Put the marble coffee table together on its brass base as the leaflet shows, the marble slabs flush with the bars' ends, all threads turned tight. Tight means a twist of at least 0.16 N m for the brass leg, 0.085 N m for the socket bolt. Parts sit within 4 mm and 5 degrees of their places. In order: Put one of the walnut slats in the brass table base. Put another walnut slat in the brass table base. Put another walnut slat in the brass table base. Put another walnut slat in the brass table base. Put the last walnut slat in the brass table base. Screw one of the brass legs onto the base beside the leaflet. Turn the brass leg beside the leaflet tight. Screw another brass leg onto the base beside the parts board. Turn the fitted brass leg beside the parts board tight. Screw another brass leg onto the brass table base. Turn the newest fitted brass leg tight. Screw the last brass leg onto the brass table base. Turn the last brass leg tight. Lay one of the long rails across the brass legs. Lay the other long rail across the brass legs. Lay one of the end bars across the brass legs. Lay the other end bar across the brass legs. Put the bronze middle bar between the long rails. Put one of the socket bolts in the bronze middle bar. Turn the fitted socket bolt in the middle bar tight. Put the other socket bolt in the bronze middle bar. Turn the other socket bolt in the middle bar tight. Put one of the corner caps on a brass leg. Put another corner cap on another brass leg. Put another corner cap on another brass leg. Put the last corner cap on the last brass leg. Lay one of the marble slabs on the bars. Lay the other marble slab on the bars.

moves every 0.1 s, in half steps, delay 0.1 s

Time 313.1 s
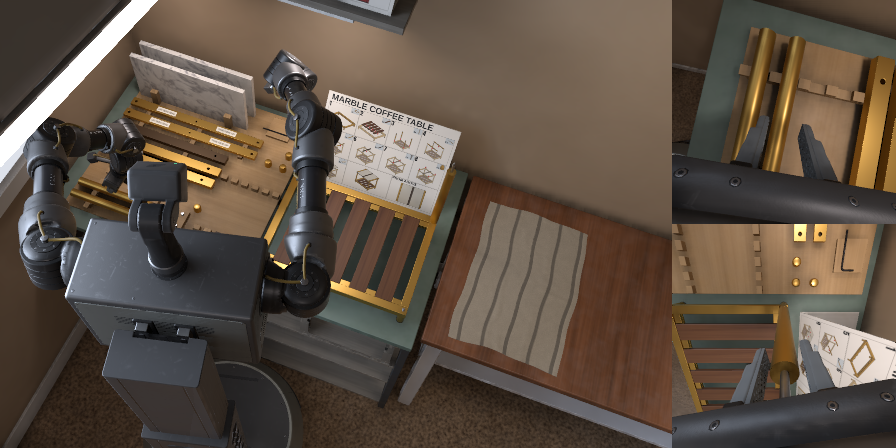C561 R494889542500600500502500600036e504804480 L353944525461591515535500594035e345840488

R499500497498388499481
R501500498500424500500
R500498500500472500500
R500500500500534500500
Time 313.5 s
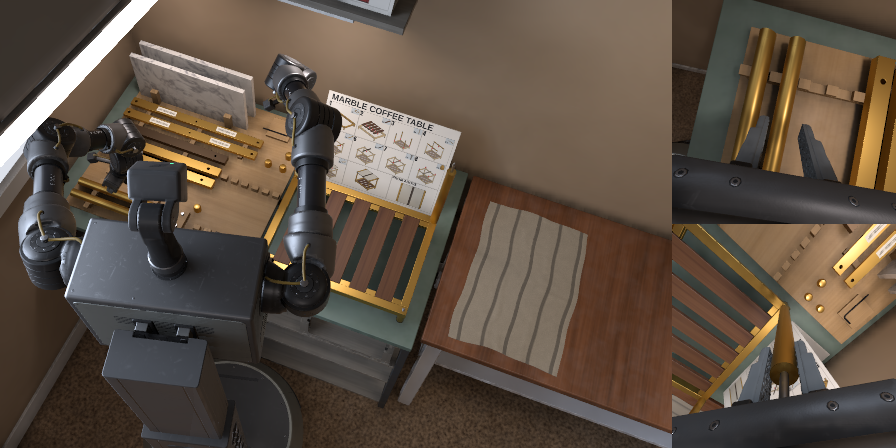C561 R494889542500600500441500581026e504800479 L353944525461591515535500594035e345840488

R500500500500582500500
R500500500502608501500
R500500500502612501500
R503500499502612501500
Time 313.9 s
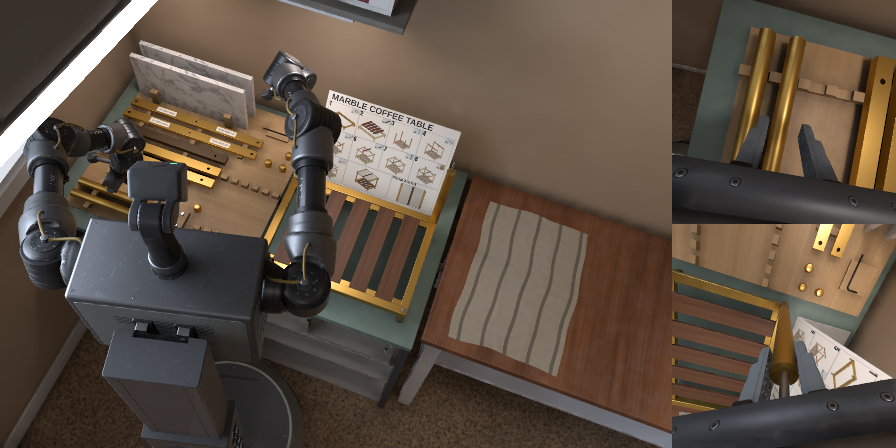C561 R494889542500600500492500600025e503803480 L353944526461591515535500594035e345840488

R501500498502612501500
R501500498502612501500
R501500498502612501500e496516501
R501500498502610501500e503504499
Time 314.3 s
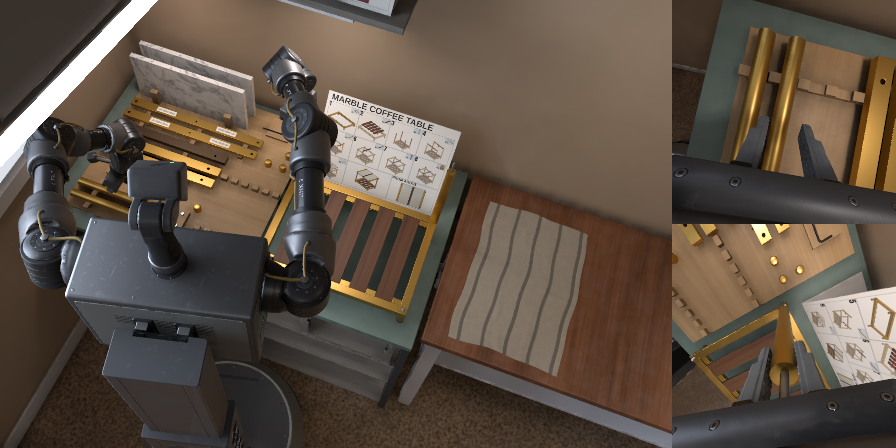C561 R494889542500600500573500569025e501809480 L353945526461591514535500594035e345840488

R501500496502610501500e510502501
R499500496502612501500e511498499
R499500496502612501500e509498499
R499500496502614501500e505498497
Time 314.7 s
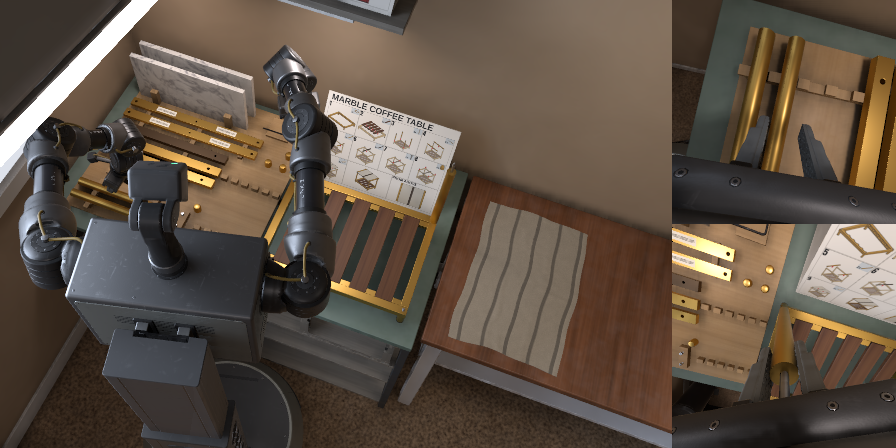C561 R494889543500600501600500497025e502809480 L353945526461591514535500594035e345840488

R499500496500610500500e502496501
R497500495500610500500e502496501
R497500495502610501500e503502499
R497500495502612501500e504502499
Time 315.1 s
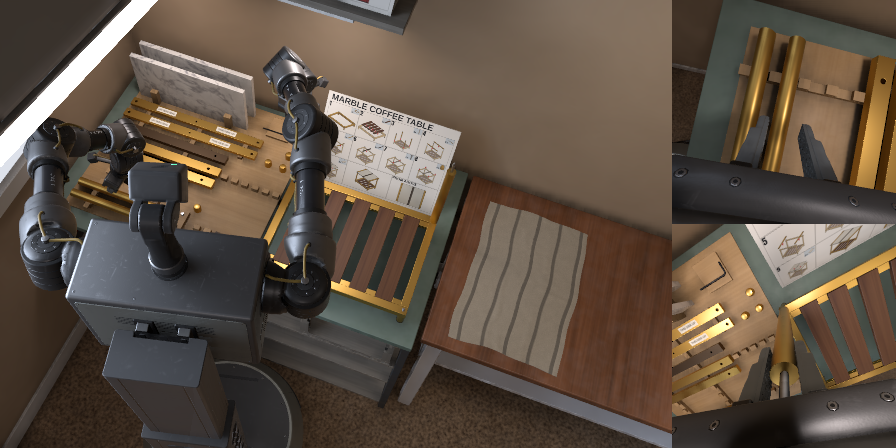C561 R494889542501600501576500435025e502809480 L353945526461591515535500594035e345840488

R497500497502612501500e504498501
R497500497502612501500e502498501
R497500497502610501500e502500501
R496500499502612501500e500498500
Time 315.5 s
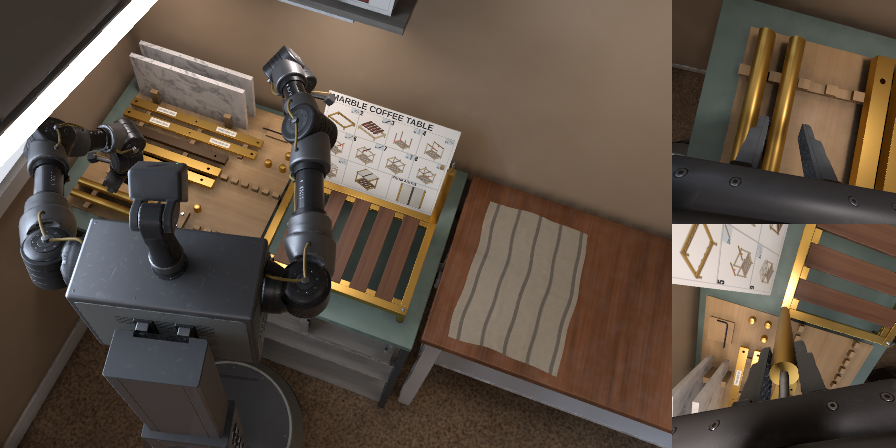C561 R495889542501600500497500400025e501809480 L353944526461591515535500594035e345840488

R496500499502610501500e501500503
R496500499502610501500e502498501
R496500499502612501500e503498499
R496500499502612501500e504500501
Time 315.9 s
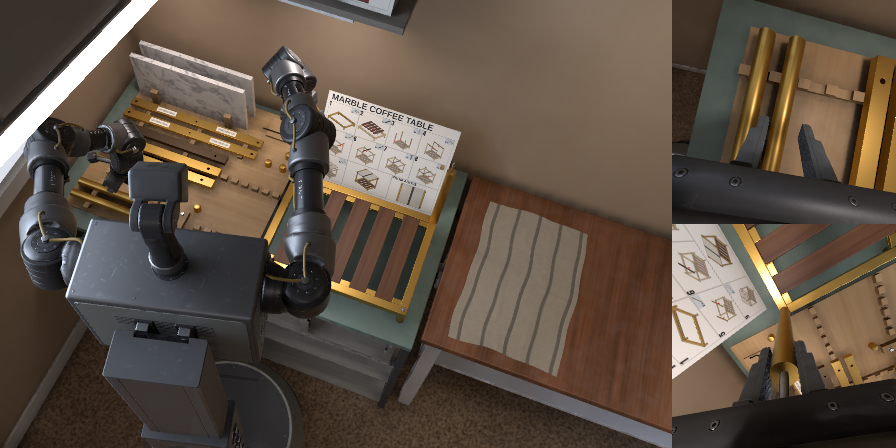C561 R494889542501600499427500431025e501809480 L353944526461591515535500594035e345840488

R497500501503612499500e503498503
R497500501503610499500e503498503
R497500501503612499500e500498500
R497500501503612499500e500500500
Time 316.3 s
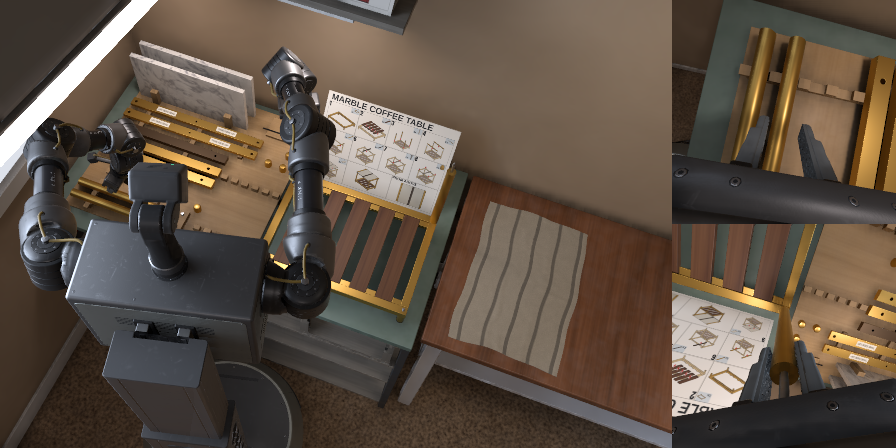C561 R494889542500600499400500503025e500809480 L353944526461591515535500594035e345840488

R499500502503612499500
R499500502503610499500
R499500502503604499500
R500500500501568498500
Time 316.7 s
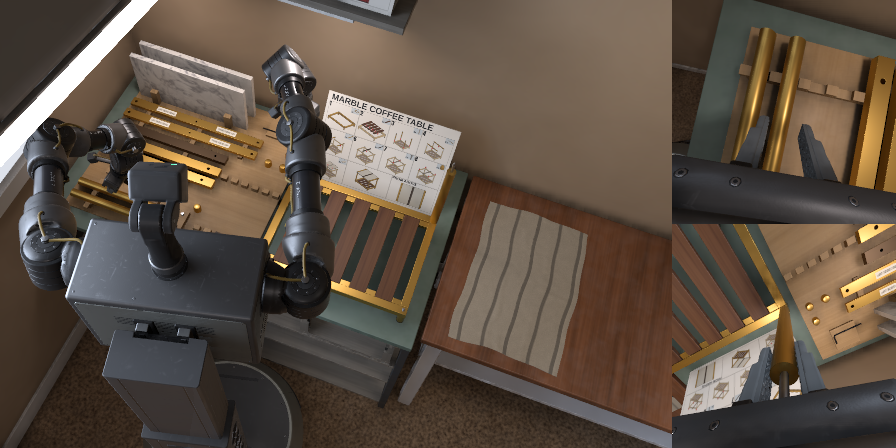C561 R494889542500600500424500565025e498812480 L353944525461591515535500594035e345840488

R500500500501528498500
hold
hold
R502500501501496498511
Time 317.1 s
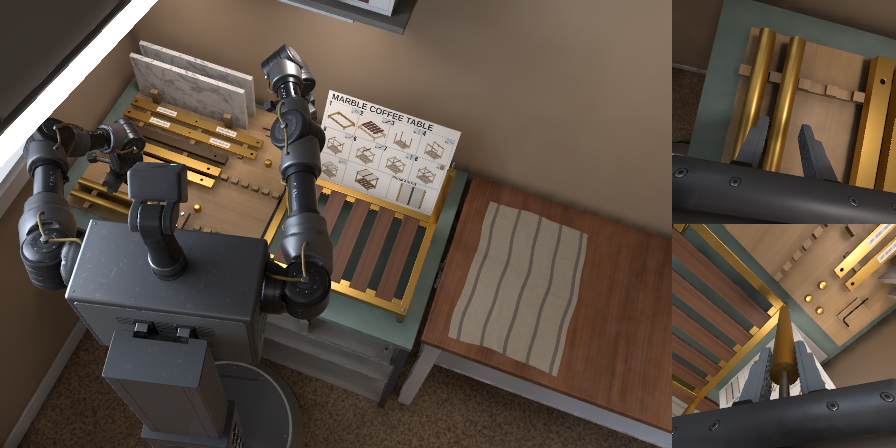C561 R494889542500600500440500580025e495814480 L353944525461591515535500594035e345840488

R502500501501484498500
R502500501501450498500
R500500500500412500500
R500498500500394500500
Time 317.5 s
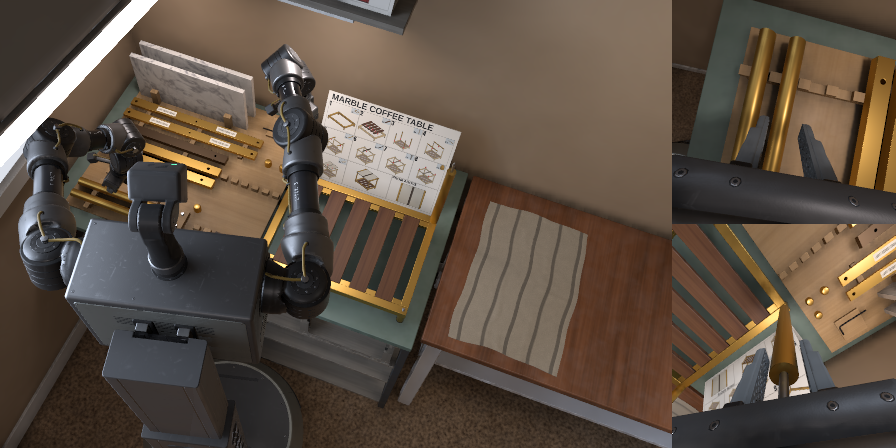C561 R494889542501600500417501556036e498812480 L353944525461591515535500594035e345840488

R501498498500388500500
R501498498500388500500e521466494
R501500498498388499500
R500500500498390499500e503484499
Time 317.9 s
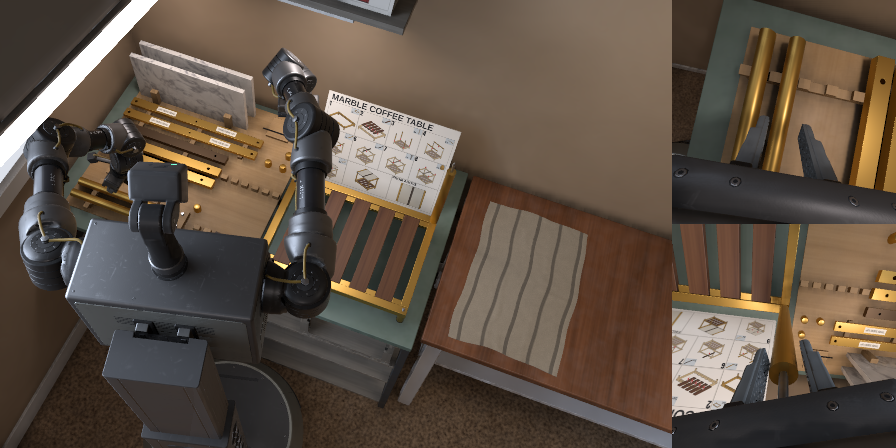C561 R494889542501600500400501491036e502807480 L353944525461591515535500594035e345840488

R500500500500388500500e503498499
R500500500500388500500e504504501
R500500500500388500500e506502502
R500500500500388500500e503496499
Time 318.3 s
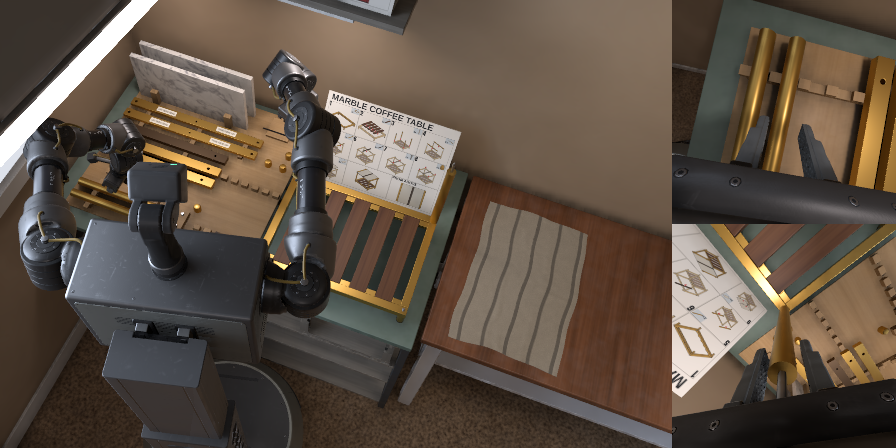C561 R494889542501600500437501423036e503806480 L353944525461591515535500594035e345840488

R500498500501390498500e504496499
R500498500501388498500e504502501
R500498500500388500500
R502502501498386499500e499502502
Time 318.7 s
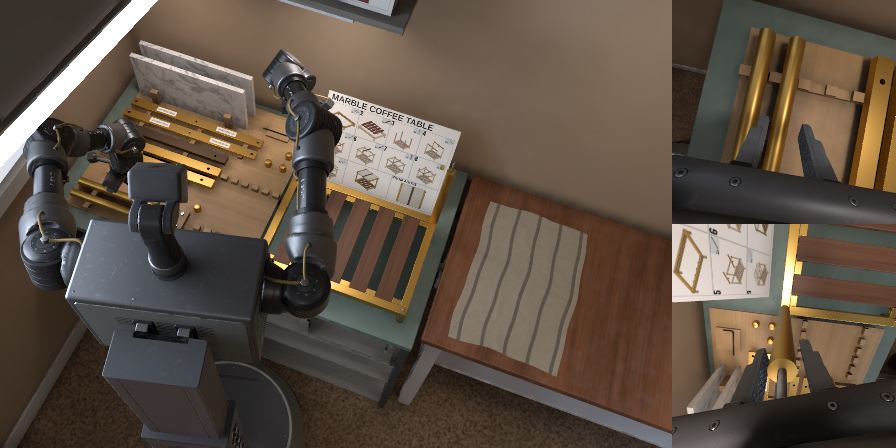C561 R494889542501600501520501402036e504805480 L353944525461591515535500594035e345840488

R502500501498396499476e497502501
R498500499500430500500
R498498499500472500500
R500500500500534500500
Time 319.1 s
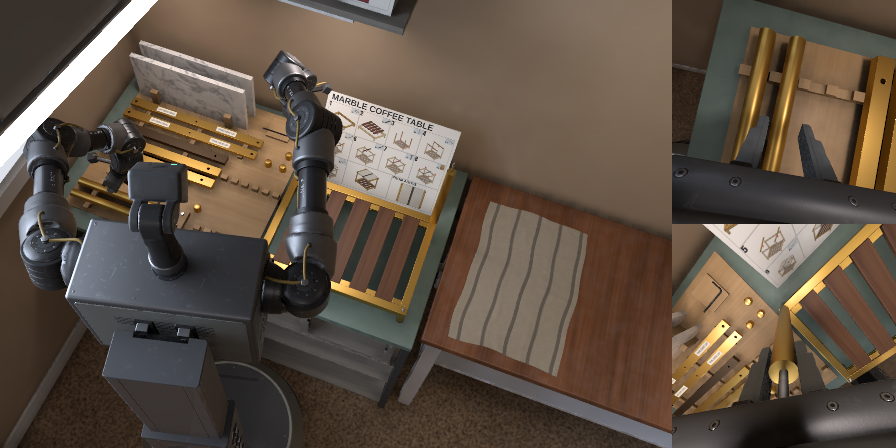C561 R494889542500600501565500424025e504805480 L353944526461591515535500594035e345840488

R500498500502584501500
R501498498502610501500
R500500500502614501500e491522503 L500502500
R501498498502614501500e492512500 L501518498
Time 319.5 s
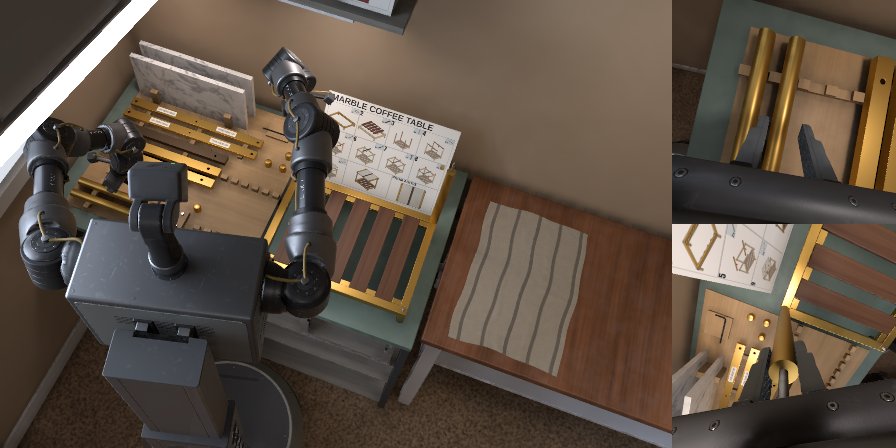C561 R494889542501600500505500400025e502809480 L353945526461591514535500594035e345840488

R501498498502618501500e500500500 L499536496
R501498498502618501500e503496499 L499554496
R501500498502618501500e506494500 L499560496502500501500
R501500498502616501500e502500501 L501550496
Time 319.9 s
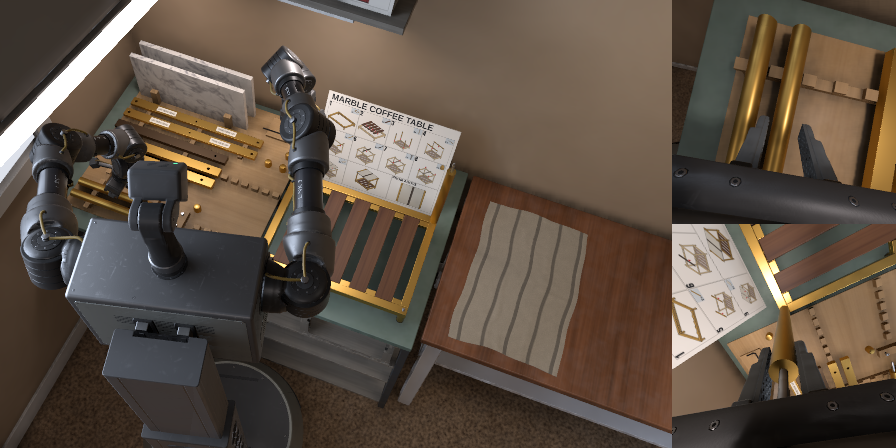C561 R494889542501600500431500427026e501809480 L353955525461591514535500594035e349847487

R501500498502616501500e504502501 L501536498502500501465
R498500499503618499500e501502503 L500520500
R498500499503618499500e504500499
R499498502503618499500e497504501
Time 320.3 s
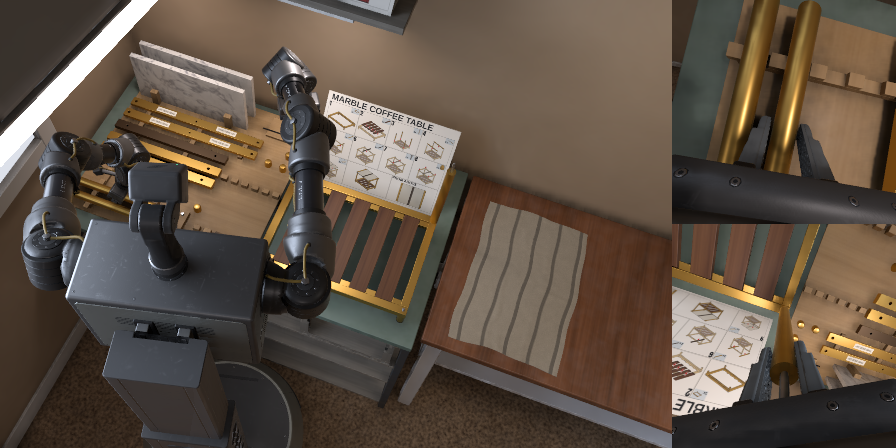C561 R494889542500600499401500489025e501809480 L353960525460591515535500594026e351851486

R499498502503618499500
R500498500501618498500
R500500500500610500500e463528499
R500500500500572500500
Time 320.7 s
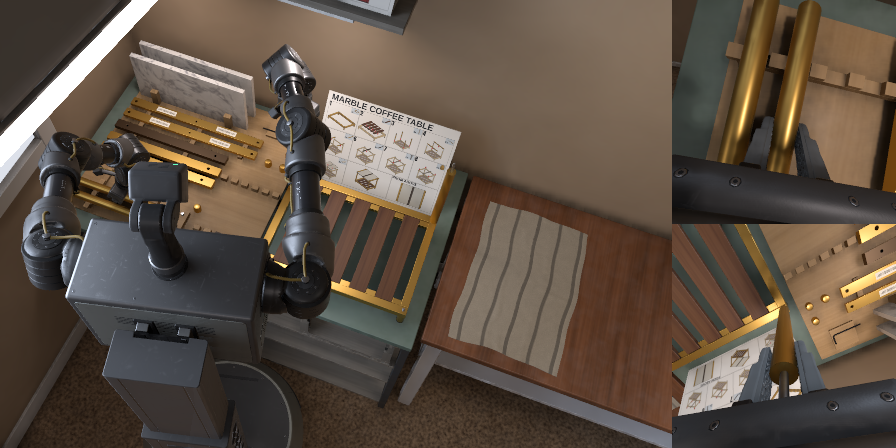C561 R494889542500600500423500564025e498812480 L353960525460591515535500594025e351851486

hold
R499500497
R501500498500502500500
hold
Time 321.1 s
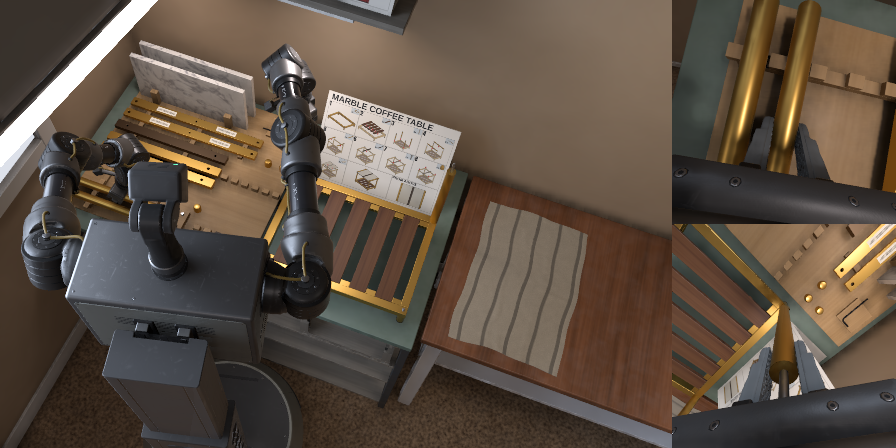C561 R494889542500600500439500579025e495814480 L353960525460591515535500594025e351851486

hold
R499500497500502500521
hold
hold
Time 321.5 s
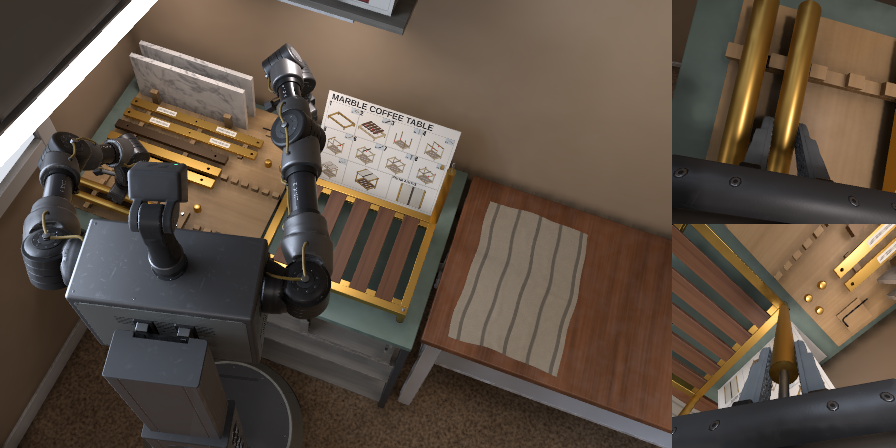C561 R494889542500600500439500579025e495814480 L353960525460591515535500594025e351851486

hold
hold
hold
R500486500500496500500
R500462500500486500500
